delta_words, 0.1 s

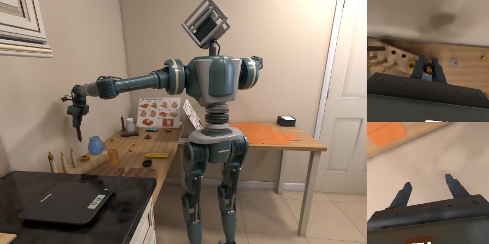R 431 164 1763, 12 88 47, -97 0 25, 80. L -633 294 1042, -33 94 8, 27 2 96, 19. Base. Camera 536, -1 28 96, 100 3 0

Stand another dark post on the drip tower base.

R right 0 L right 11 down 6 away 57 cw 2 close 19 B500500500
